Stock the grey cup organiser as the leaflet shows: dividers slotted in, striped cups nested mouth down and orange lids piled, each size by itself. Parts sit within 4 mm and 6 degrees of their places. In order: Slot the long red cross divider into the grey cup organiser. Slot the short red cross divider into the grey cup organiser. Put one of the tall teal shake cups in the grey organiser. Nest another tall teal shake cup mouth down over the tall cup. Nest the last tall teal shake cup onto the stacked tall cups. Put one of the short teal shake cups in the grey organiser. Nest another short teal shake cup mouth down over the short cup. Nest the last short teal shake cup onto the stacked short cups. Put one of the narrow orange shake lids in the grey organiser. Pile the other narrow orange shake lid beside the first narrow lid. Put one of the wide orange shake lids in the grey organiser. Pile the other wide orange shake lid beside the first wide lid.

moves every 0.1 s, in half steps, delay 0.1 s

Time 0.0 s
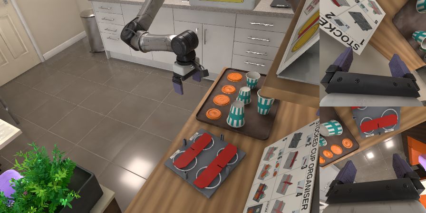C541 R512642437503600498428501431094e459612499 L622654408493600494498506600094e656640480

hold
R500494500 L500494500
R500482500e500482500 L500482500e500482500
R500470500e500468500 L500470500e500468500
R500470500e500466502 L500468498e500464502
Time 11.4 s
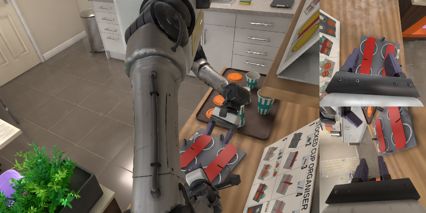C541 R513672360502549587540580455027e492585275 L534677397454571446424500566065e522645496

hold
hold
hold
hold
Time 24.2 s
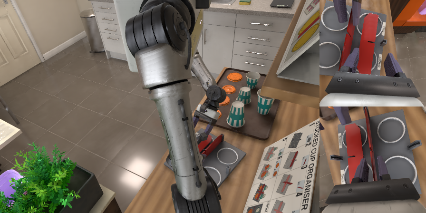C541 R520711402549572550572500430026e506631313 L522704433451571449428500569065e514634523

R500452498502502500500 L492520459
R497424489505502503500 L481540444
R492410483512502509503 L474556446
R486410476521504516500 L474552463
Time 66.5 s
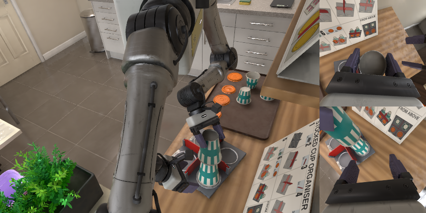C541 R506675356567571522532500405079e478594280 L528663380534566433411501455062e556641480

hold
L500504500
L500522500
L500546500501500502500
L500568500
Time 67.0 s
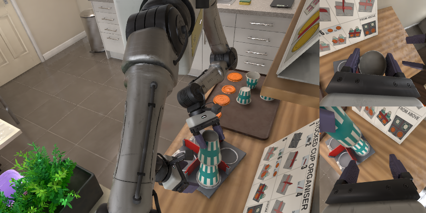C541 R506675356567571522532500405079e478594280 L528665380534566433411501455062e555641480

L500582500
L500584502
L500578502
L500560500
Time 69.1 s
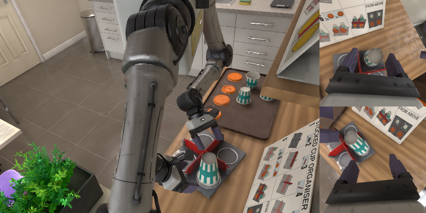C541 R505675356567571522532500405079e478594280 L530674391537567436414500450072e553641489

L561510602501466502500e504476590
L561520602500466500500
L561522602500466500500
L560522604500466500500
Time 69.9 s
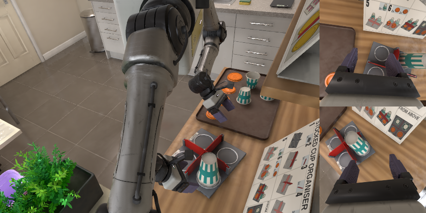C541 R506675356567571522532500405079e478594280 L556681436562569462449499414072e552626528

L558522604502466500500e500456556
L558522604501464502500e499456553
L558520604500464502500e500456548
L556520603500466502500e501458544
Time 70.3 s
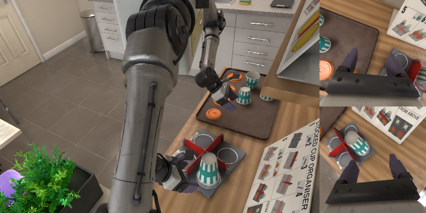C541 R506675356567571522532500405079e478594280 L566685455568570477469499405072e552619536

L556522605502466500500e502458540
L556522605502466500500
L556522603501466502500
L556522603501468502500
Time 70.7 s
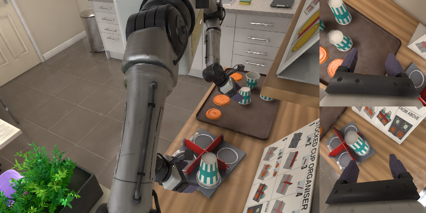C541 R506675356567571522532500405079e478594280 L578689477571571494493499400072e552610545

L554520603501468502500
L553520598502470500500
L549522591502472500500
L535526567502480500500
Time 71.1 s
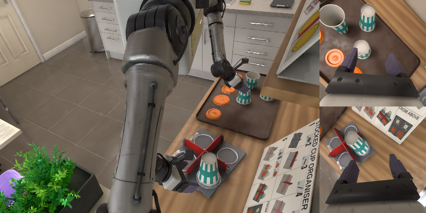C541 R506675356567571522532500405079e478594280 L589694498569571511515500401072e553603550

L521526540500488502500
L506518516500494502500
L503506505
L500500500
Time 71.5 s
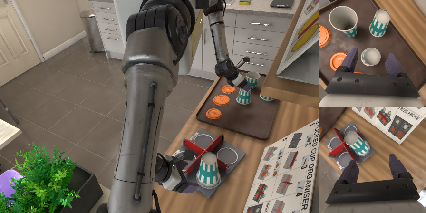C541 R506675356567571522532500405079e478594280 L593698505567572516523500403072e553603550

hold
L500502500
L502510500
L506520500
L511534499
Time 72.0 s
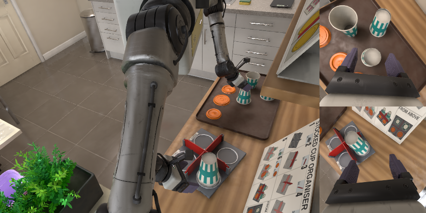C541 R506675356567571522532500405079e478594280 L593699505567572516523500403072e553603550

L513542499
L512540501
L510534501e507520481
L508526500e508516484
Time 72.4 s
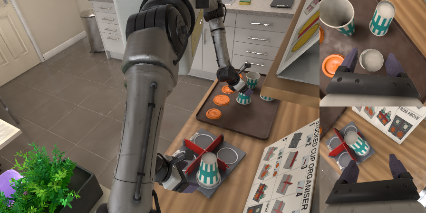C541 R506675356567571522532500405079e478594280 L596707506567572516523500403072e553608546

L506520500
L501512502
hold
L500500500
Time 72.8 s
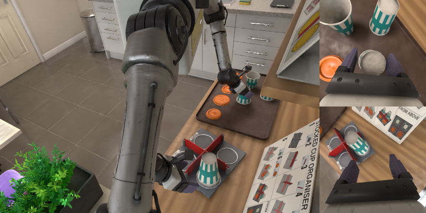C541 R506675356567571522532500405079e478594280 L597711506567572516523500403072e554611544

L500500500500500500485
hold
hold
hold
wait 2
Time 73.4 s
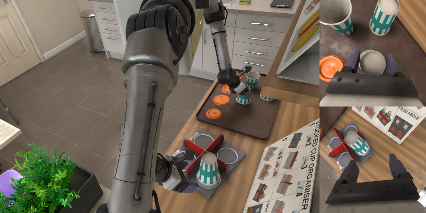C541 R506675356567571522532500405079e478594280 L597711506568572516523500403060e554611544

hold
hold
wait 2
L501478496
L497456489500502500500
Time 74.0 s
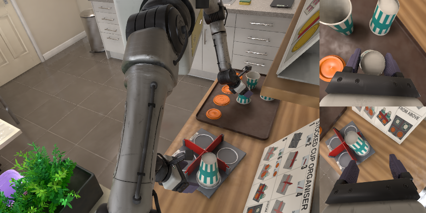C541 R506675356567571522532500405079e478594280 L596711506567572516523500403058e554611544

L484452459500508500500
L467462428500514500500
L457474400500518500500
L456480396500518500500
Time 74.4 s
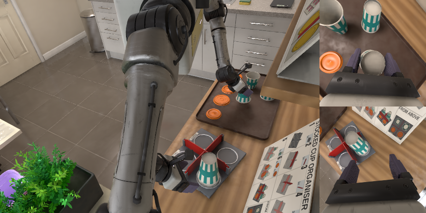C541 R506675356567571522532500405079e478594280 L592702495568572512517500401058e554608546

L456482398500518498500
L454482397500518500500e501538463
L452482397500518500500e502540459
L456482396500520500500e501542455
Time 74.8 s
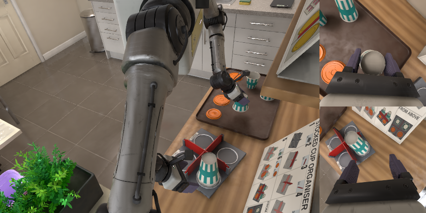C541 R505675356567571522532500405079e478594280 L583698474569572503504500400058e554615539

L456482398500520500500e498542452
L454482397500518500500e497544448
L456482398498518500500e496544443
L454482396498518500500e495542439
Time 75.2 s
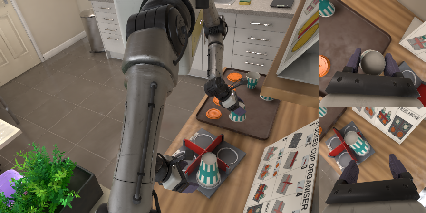C541 R506675356567571522532500405079e478594280 L572694450569572492488500401058e553627526

L454482397500518500500e496540435
L454484397500518500500
L454486397500520500500
L454490397500520500500
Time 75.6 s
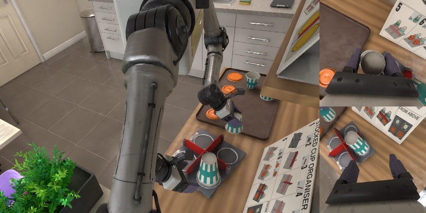C541 R506675356567571522532500405079e478594280 L564691431568572484477500403058e552633516

L454502397500518500500
L458516405500516500500
L470536432500512500500
L484554465500508500500
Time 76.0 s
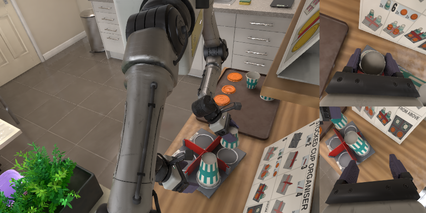C541 R506675356567571522532500405079e478594280 L556692410566572476465501406058e550640499

L494556490
L498546500
L500528502
hold
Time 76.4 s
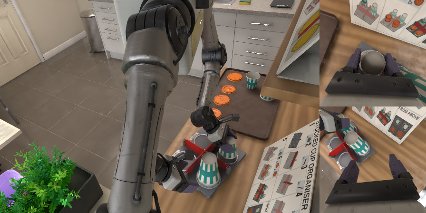C541 R506675356567571522532500405079e478594280 L554702408565572475463501407058e547642493

hold
hold
L500510500500500502500
L500520500
L500522500
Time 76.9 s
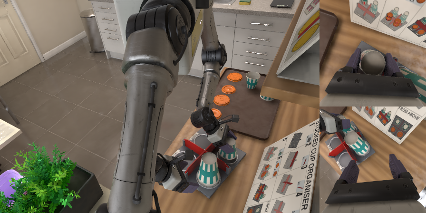C541 R506675356567571522532500405079e478594280 L554704408564572474463500407058e547642493

L500518500
L500516500
L498512500500500502517
L500508500
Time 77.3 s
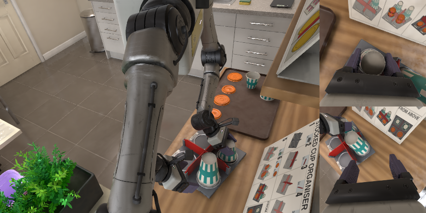C541 R506675356567571522532500405079e478594280 L554708408564572474463500407058e546643492

Le505500495
hold
hold
hold
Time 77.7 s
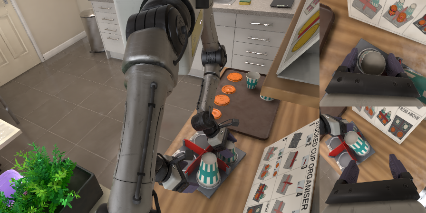C541 R506675356567571522532500405079e478594280 L554709408564573474463500407075e547643491

hold
hold
L491478504
L481454510500498500505
L481432524500496500500
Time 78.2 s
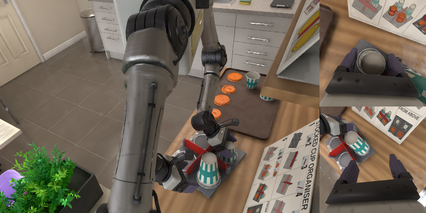C541 R506675356567571522532500405079e477594280 L554707408564573474463500407075e547643492

L494424542500494498500
L517444570500488498500
L536476594500480498500
L547496607500476498500e515466580
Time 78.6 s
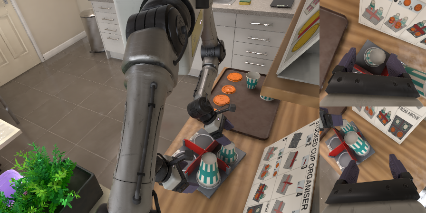C541 R506675356567571522532500405079e478594280 L552694416565572477468500405080e547640502

L549502609500476498500e515462578
L549502609500478500500e511460577
L545502608500478500500e508458574
L545502608500476498500
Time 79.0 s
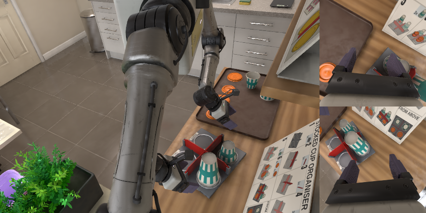C541 R506675356567571522532500405079e478594280 L562693439568572488484500401080e549633519

L547504607500476498500
L547504607500476500500
L547502609500476500500
L547502607500476498500
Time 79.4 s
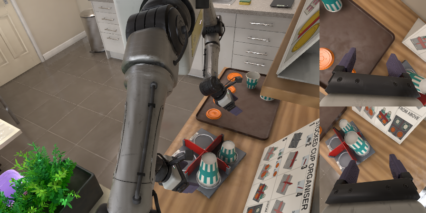C541 R506675356567571522532500405079e478594280 L571694461570572500501500400080e550623533

L545504608502476499500
L545504608502478500500
L545502608500478500500e512446542
L545502606500476498500
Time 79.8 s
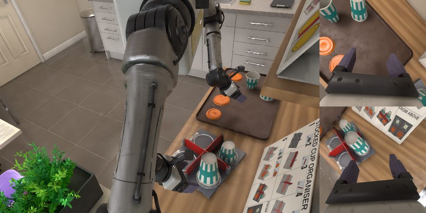C541 R505675356567571522532500405079e478594280 L581695484569571512517500402080e551613543

L547502607500476498500
L545504608500478500500
L545502608500478500500
L544504604500478500500
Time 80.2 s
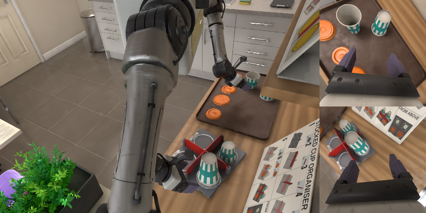C541 R505675356567571522532500405079e478594280 L590695506567571523533500406080e552603551

L538506594500480500500
L527514571500484500500
L518518544500490500500
L506516516
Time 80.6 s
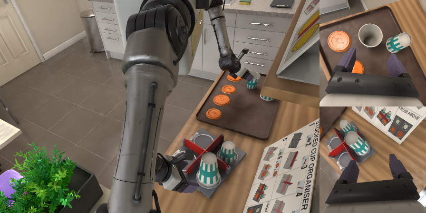C541 R506675357567571522532500405079e478594280 L598697526563571532546500411080e552597554

L503506505
hold
hold
L508514502
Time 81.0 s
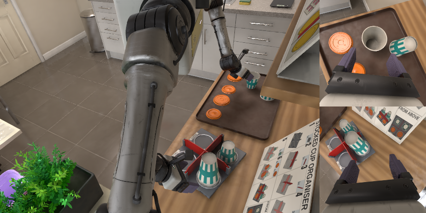C541 R506675356567571522532500405079e478594280 L599699528562571533548500412080e552598554

L518530509
L530546514
L535552515
L533550515
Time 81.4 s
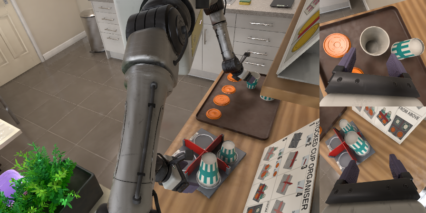C541 R506675356567571522532500405079e478594280 L603706530562571533548500412080e553601551

L531540514
L525532515502500500500
L520524511
L509514504
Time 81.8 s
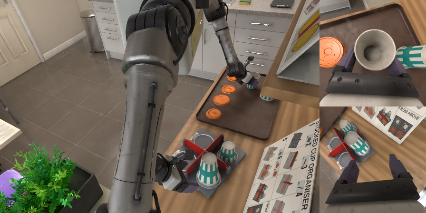C541 R506675356567571522532500405079e477594280 L609714533562571534548500412080e555608546

hold
hold
L500500500500500500484
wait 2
L502500500
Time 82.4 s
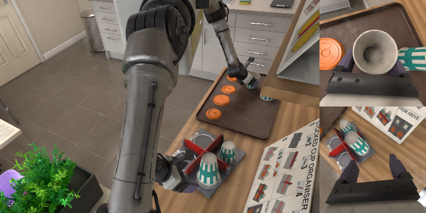C541 R506675356567571522532500405079e478594280 L610715534562571534548500412080e555610544

hold
hold
hold
hold
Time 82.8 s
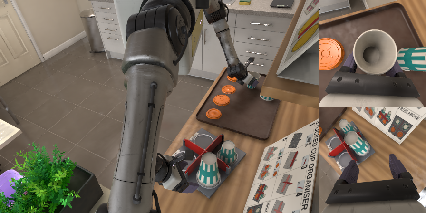C541 R506675356567571522532500405079e478594280 L610715534562571534548500412065e555610544

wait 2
R506496510508504500495 L497478497498500500500
R513490522516506502500 L492456492496500499500
R524484537524508504500 L476448471484502498500e499454535
R530482545532512506500 L461456443471506499500
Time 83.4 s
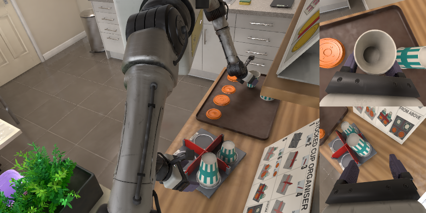C541 R507674358567570525529505405079e478595280 L609711533562571533548499412064e555606547

R531484547536514505500e519520507 L449466425465508499500
R529488549536514505500 L445472422463508499500
R531490547536512505500 L445476422462508496500
R531492549535512507500 L449476425462508496500
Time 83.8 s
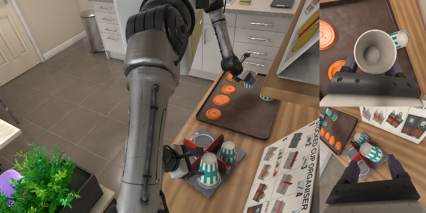C541 R513671368567566535520529406074e481599282 L600703519564575514544479412064e552599553

R531494547536514505500 L449476425461510498500
R531496547536514505500 L450474428461508498500
R529498547536512505500 L450474428462508496500
R530498545535512507500 L450474428462508496500
